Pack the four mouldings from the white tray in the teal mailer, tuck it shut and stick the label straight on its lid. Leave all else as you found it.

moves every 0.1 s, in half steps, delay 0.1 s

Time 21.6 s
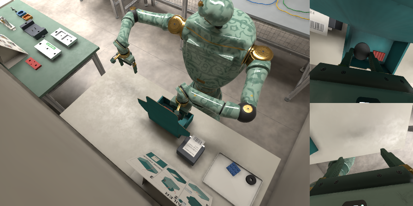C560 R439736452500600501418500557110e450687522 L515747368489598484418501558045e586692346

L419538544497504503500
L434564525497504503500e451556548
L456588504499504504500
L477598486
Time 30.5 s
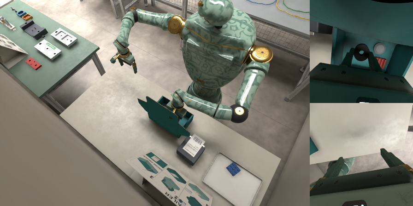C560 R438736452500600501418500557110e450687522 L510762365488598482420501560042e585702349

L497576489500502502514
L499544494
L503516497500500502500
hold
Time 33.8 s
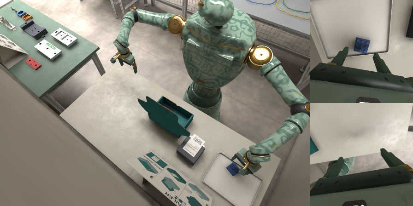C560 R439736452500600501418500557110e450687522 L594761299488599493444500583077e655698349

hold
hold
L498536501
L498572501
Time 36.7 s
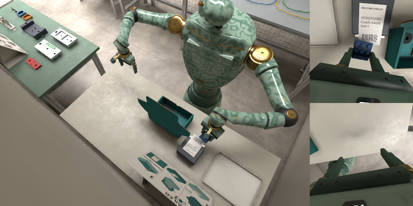C560 R439736452500600501418500557110e450686522 L554751339489599491435500576050e634698341

L428486577500488500500
L428488577500488500500
L430490576502488500500
L428494575501486502500
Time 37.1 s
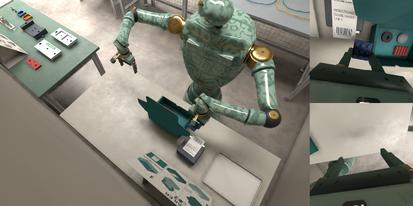C560 R438736452500600501418500557110e450686522 L539748355491599490429501570050e615695339

L428500575500486502500
L431510572500488500500
L443538558502490500500e427528528
L458568539501492502500e452556527
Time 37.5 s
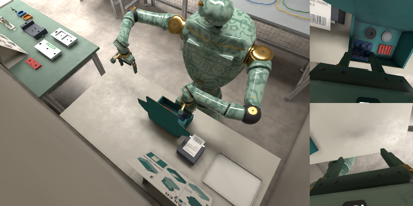C560 R438736452500600501418500557110e450686522 L523750371492599489422501563050e594693343

L479590520
L494598507
L502588500
L502570499500500502512
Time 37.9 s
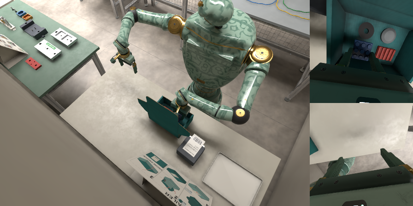C560 R439736452500600501418500557110e450687522 L519769375492599489420500560050e587705348

L502540499
hold
hold
hold
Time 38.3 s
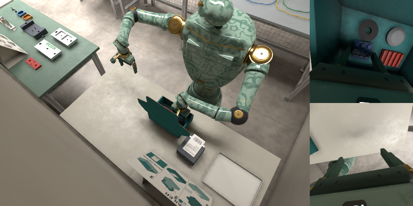C560 R439736452500600501418500557110e450687522 L519776374491599489420500560062e588712350

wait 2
L502458500
L502418500
L502400500
L502400500
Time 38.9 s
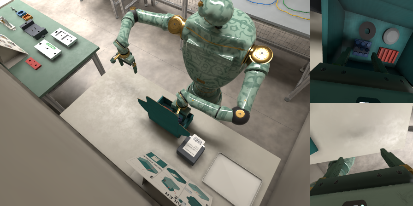C560 R438736452500600501418500557110e450687522 L519768374491599489420500560062e588706348

L507400496
L514406495e507436487
L511440497
L504478499500500498500
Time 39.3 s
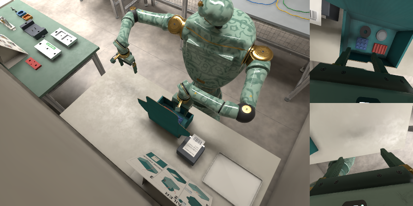C560 R438736452500600501418500557110e450687522 L521747374491599489420499560062e589692345

hold
hold
L502498500
R502492500e500494500 L502492500e502480500
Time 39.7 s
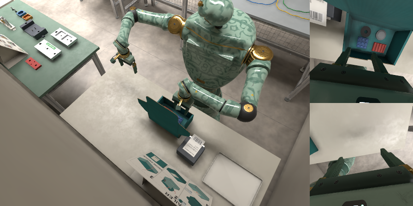C560 R438736452500600501418500557110e450687522 L521744374492599489420500560062e589690345

R502480500e502486500 L502480500e501454504
R501466502e502476500 L502466500e502436507
R501456502e502472500 L501456502e504428509
R502448500e502472499 L501448502e503424511
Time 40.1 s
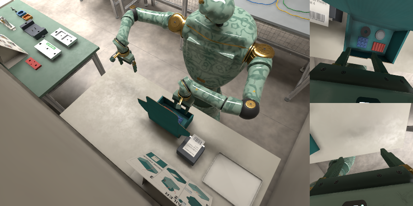C560 R439732452500600501418500557110e451684522 L521740373492599489420500560062e589682345

R500452500e502470499 L500452500e505434512
R500456500e502466499 L502456500e505442512
R502458500e504464501 L500456500e503444511
R500456500e504464501 L500456500e503444511
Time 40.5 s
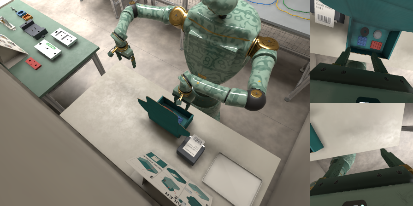C560 R439722452500600501418500557110e451677522 L521730374492599489420500560062e590667348

R500456500e502464500 L502458500e503446511
R502458500e502464500 L502458500e504448509
R502464500e502468500 L500464500e502458509
R500466500e504470501 L500466502e502460509
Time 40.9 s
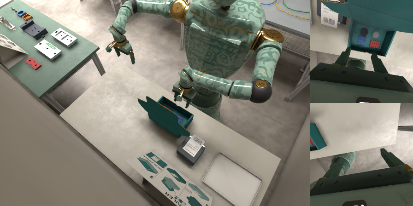C560 R439713452500600501418500557110e451669522 L521721374492599489420500560062e591655350

R500460500e502464500 L500460502e502454511
R502458500e502460500 L502458500e502450509
R502460500e502464500 L502462500e502454509
R500462500e502464500 L500462500e502454509
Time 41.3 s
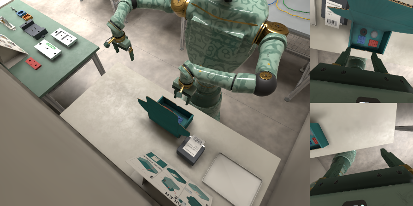C560 R439705452500600501418500557110e452661522 L521713374491599489420500560062e591645352

R500462500e502462500 L500462500e502454509
R500462500e502462499 L500464500e502454509
R500468500e502460500 L502470500e500456508
R500480500e502468500 L502480500e499466506
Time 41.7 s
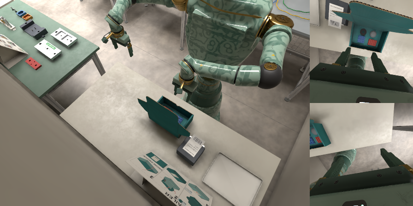C560 R439697452500600501418500557110e452654521 L521705374491599489420500560062e591636354

R500492500 L500492500
hold
hold
hold
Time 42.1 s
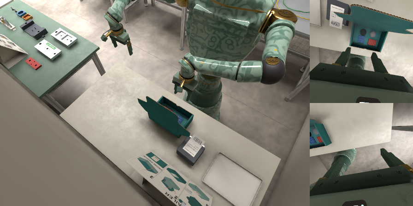C560 R439695452500600501418500557110e452650521 L521703374492599489420500560062e591631355

hold
R511506482498486500493 L512504484499514506497
R520514462496470499487 L521512466497530514495
R526518453496464501500 L527518455498536518500
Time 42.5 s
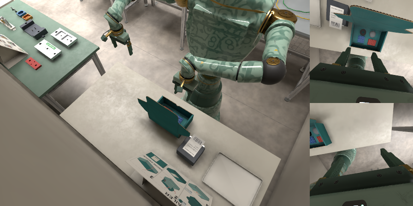C560 R439695451500600500416500554103e452650520 L522703373490599489423499563059e593632354

R526516453496464501493 L527516457498536518500
R523516454494464499500 L526516461498534516500
R523518456494464499494 L524514463498534516495
R523518456496464501500 L524516461496534516500
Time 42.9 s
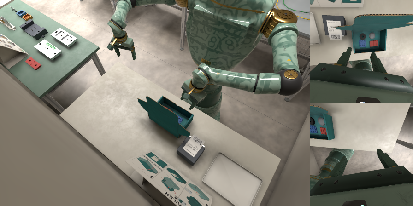C560 R444699440501600497404502529090e451656513 L527707363475596492443492581057e609641348

R523518456496464501493 L526516461496534517500
R523516456494464499500 L526518459498536518500
R523516454494464499493 L526518461498536518496
R523518456496466501500 L526518461496534516500
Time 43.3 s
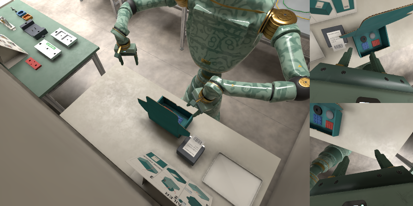C560 R449703431503600494400503503077e451662505 L533711355462592499467487594052e624649347

R525518457496466501494 L526520459496534516500
R523518456494464501500 L525524457498536516500
R523518456494464499493 L523524458498536518495
R523518456496464499500 L519524465496534517500
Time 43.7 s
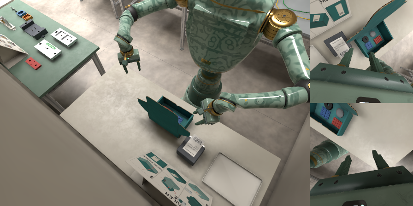C560 R454707421505600492403503476064e452668496 L538715346452587509494487599048e635655349

R523518454496464501494 L517524473496536517500
R523516456494466501500 L511520480496536516500
R525516457494464499493e518532459 L508516485496536516495
R523518456494464499500 L504512493498534516500
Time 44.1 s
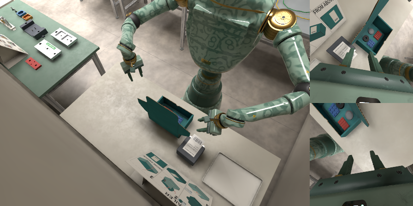C560 R459711411508599490413503451051e454673487 L542720340445581521522489597043e639661351

R523518456494466501493 L503514495498534516500
R522518454496466501500 L499514494496536517500
R517520447496466501500 L495514488496534516497
R501524430496474501500 L472520471497528512500
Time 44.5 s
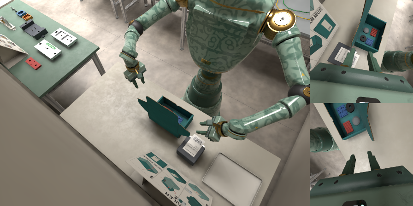C560 R464715401512599490429501430037e459679477 L542723338443575534547495588038e636667352

R484526422496484499500 L455526456498520510500
R482516446498492500500 L464518469
R492504482498498501497
R500496502497502503497 L500496500498500500500
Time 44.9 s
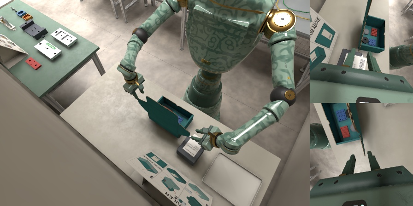C560 R462721387515598490440501420037e465680463 L535728331443570543560500580035e621672353

hold
R500500500500500500500
hold
hold
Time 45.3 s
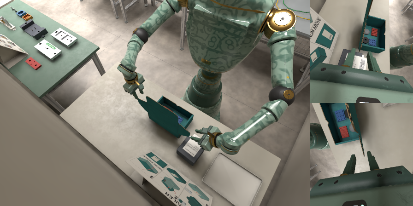C560 R462720388513599489440500420034e465680463 L535727331444571543561500580035e620671353

L501498502
hold
hold
hold
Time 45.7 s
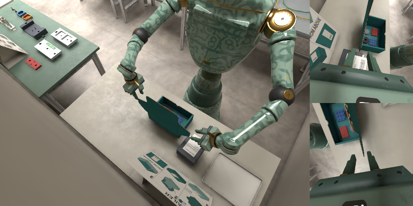C560 R462720388514599489440500420034e465680463 L535727331444571542560500580035e620671353

R500498502
hold
hold
hold
R500520498500500500496 L487514509500500500495
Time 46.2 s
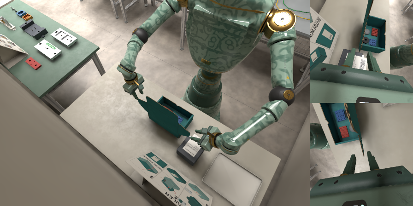C560 R462720388514599489440500420034e465680463 L535728331444571542560500580035e620671353

R503542497500500500492 L477530519500500500491
R503552495 L470536523
R503548497 L472532522
R502528499 L484520515e485504504
